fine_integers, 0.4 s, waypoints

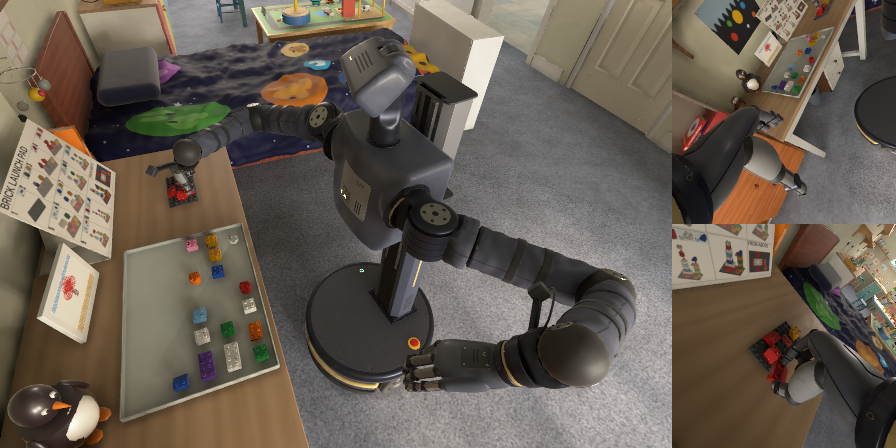R 491 -444 85, 1 1 -100, 21 -98 -1, 15, tips 15 25 124, 15 65 125, 7 45 63, -10 42 56, -22 42 50. L 222 470 284, 0 0 -100, -71 70 0, 96, tips 15 12 123, 21 -106 124, 4 -106 125, -13 -107 122, -28 -104 102. Base. Camera 499 571 902, -33 -58 -74, -88 48 2
49098,-44431,8523,-31162,-3387,-101,1478,1498,2510,12385,1516,6485,12476,669,4490,6302,-1003,4217,5592,-2193,4196,5050,22249,46993,28405,-12074,28997,-68,9600,1512,1201,12308,2106,-10568,12423,400,-10622,12529,-1251,-10688,12155,-2812,-10440,10220,0,0,0

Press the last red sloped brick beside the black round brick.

47555,-51178,7335,-31381,934,-75,39,1938,5964,10989,2134,3241,10984,666,4447,6307,-1053,4169,5663,-2120,4099,5113,22305,46983,28449,-12118,28993,-49,9600,1512,1198,12309,2106,-10567,12423,400,-10622,12529,-1251,-10688,12155,-2812,-10440,10220,98,-1,3
